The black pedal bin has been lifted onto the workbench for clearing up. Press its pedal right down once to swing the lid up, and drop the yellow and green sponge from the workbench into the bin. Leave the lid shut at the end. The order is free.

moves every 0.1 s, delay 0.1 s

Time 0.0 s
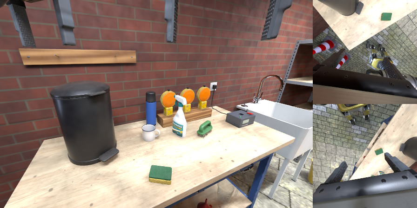C520 R519494300500600500407500536110e552474246 L445495322500600500594500465110e478474268

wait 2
L498500500500499500500
L496501500500498501500
L493502500499497501500
L491502500499496501500
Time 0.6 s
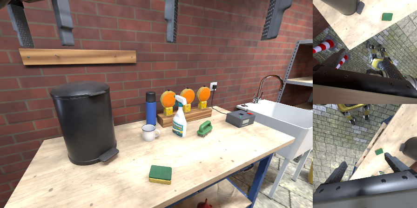C520 R519494300500600500407500536110e552474246 L444495322499600500594501466110e478474268

L488503500498495502500e500503508
L486504499498494503500e502504510
L484504499498492504500e501504511
L482504498498491504500e500504511
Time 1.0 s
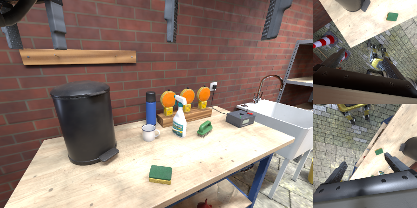C520 R519494300500600500407500536110e552474246 L438496321496600497597503474110e478475271

L480504497497490505500e499505513
L478504496497489505500e499506515
L476504494497488506500e500507516
L475504492496487507500e500507517
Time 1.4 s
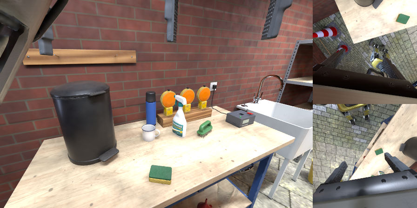C520 R519494300500600500407500536110e552474246 L429498320490599492599509490110e478477277

L475502490495487508500e499508518
L474501488495486509500e499510519
L474500486495486510500e499512519
L475498485495487510500e498513520
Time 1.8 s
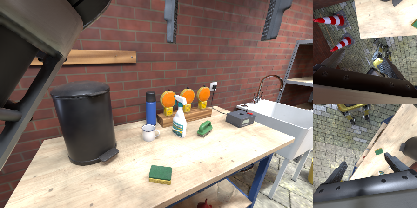C520 R519494300500600500407500536110e552474246 L418499315480596482597521509110e477481284

L475495483494489511500e497514521
L475492481492491512500e496514522
L476488480491494511500e494516523
L477485479489497511500e492517524
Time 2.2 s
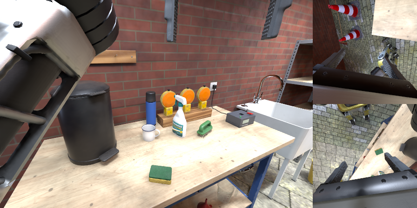C520 R519494300500600500407500536110e552474246 L407496308469590469590538521110e476486293

L480482478487499511500e492519523
L485478476485499511500e491520523
L491474476483498511500e490522523
L498471478481497511500e489524522
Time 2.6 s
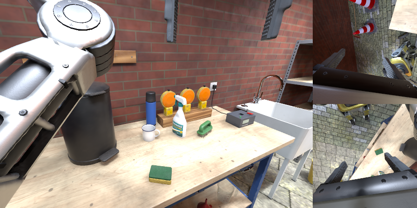C520 R519494300500600500407500536110e552474246 L400487298456576452582556513110e472494303

L505468479479497510500e488526522
L513466482478496510500e488528521
L524462483475494508500e487528519
L536458483471490504500e484526516
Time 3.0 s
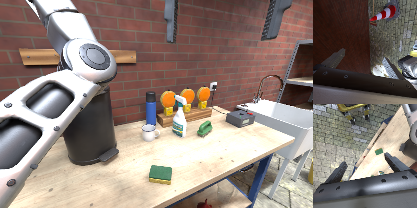C520 R519494300500600500407500536110e552474246 L403473289450550429572569497110e468505312

L546457484469485497500e481520513
L553459487470479489500e480513509
L558463492474474483500e480507506
L561468500479471480500e480504504
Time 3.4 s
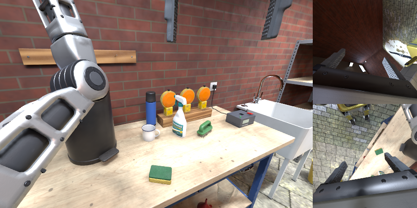C520 R519494300500600500407500536110e552474246 L424455283473515405580559487110e460513318

L563474510484468479500e479503503
L563480520489465480500e480502502
L563487531494463481500e479501502
L564494541500461483500e478501501
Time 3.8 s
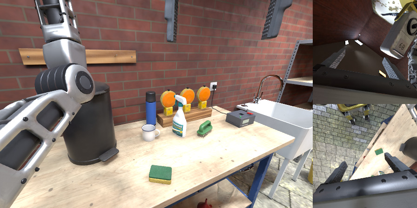C520 R519494300500600500407500536110e552474246 L451445289522495403593532519110e452515319

L567505553506458488500e479501500
L573521563510457499500e483501500
L576537562510462512500e488501501
L572548553508470523500e496500500
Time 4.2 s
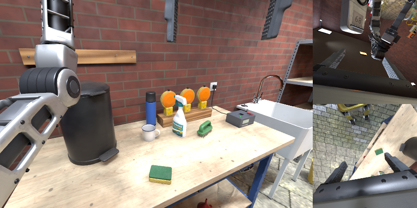C520 R519494300500600500407500536110e552474246 L482450313573500432567519572110e444515320

L563554545506476528500e501497499
L553558540506479528500e503498499
L542559534509482526500e502498500
L533554527513488524500e505494498
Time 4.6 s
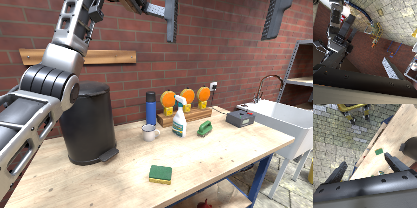C520 R519494300500600500407500536110e552474246 L507475332584537461529530591110e444515320

L526547518517495523500e507488496
L520541512519500521500e508486495
L514538510520502520500e507486496
L508536511519504520500e507487495
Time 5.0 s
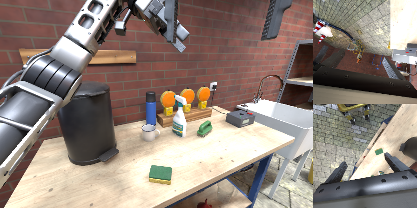C520 R519494300500600500407500536110e552474246 L518495340569570480516512598110e446512318

L503533513518505520500e507486494
L499531515516505520500e506487493
L494529516515505520500e506488494
L489526517513505520500e505489494
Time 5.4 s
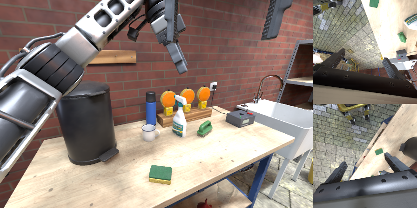C520 R519494300500600500407500536110e552474246 L519509346543590497523492597110e449506316

L486523517512505520500e504490493
L483520517511505519500e504490494
L481517516510505519500e503491494
L479513516509504518500e503491495
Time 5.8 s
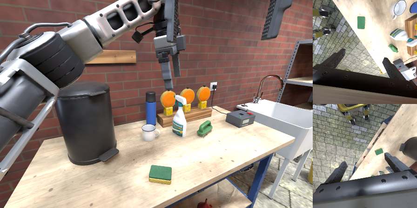C520 R519494300500600500407500536110e552474246 L512519353516598511534484593110e451502313

L478510516507504518500e503491493
L477508515506503517500e503491494
L476505514506503516500e502492495
L476503512505503516500e502493495
